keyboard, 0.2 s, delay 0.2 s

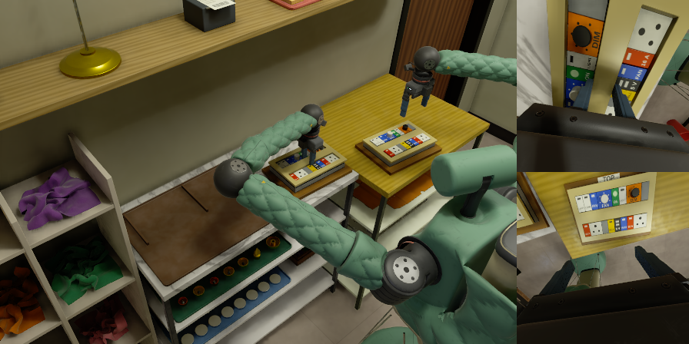R 594 1026 1516, 0 100 0, 81 0 58, 110. L 196 1219 1444, 0 100 -1, 58 -1 -81, 36. Base. Camera 2130, 0 67 75, 100 0 0

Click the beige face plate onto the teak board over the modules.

L> x10
